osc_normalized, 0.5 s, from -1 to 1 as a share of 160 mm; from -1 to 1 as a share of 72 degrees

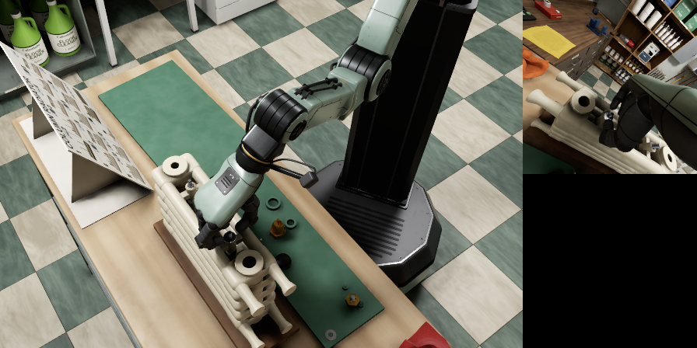R 754 -181 242, 0 0 -100, 84 -54 0, 13, tips 22 33 129, 23 79 131, 8 52 89, -14 48 79. Base. Camera 1227 77 1126, -56 -23 -79, -38 93 0

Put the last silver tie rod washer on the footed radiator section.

[-0.147, 0.429, 0.091, -0.006, -0.012, 0.009, 0.79, 0.000, 0.009, 0.000, 0.000, 0.000, 0.000, 0.000, 0.000, 0.000, 0.000, 0.000, 0.000, 0.000, 0.000, 0.000]
